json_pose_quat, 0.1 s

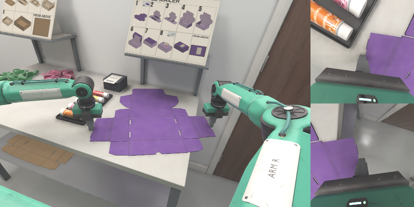R 784 -328 6, 1 -1 -100, 39 -92 2, 0. L 550 207 12, -1 2 -100, 40 -92 -2, 0. Base. Camera 108 -194 521, 81 20 -55, 28 -96 7
{"right": {"position": [0.784, -0.328, 0.006], "rotation": [0.008, 0.979, 0.201, 0.002], "gripper": 0.000}, "left": {"position": [0.550, 0.207, 0.012], "rotation": [0.009, -0.979, -0.203, 0.001], "gripper": 0.000}, "base": [0.000, 0.000, 0.000]}

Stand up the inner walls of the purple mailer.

{"right": {"position": [0.783, -0.322, 0.028], "rotation": [-0.010, 0.979, 0.206, -0.001]}, "left": {"position": [0.552, 0.204, 0.011], "rotation": [-0.002, -0.979, -0.202, -0.002]}}
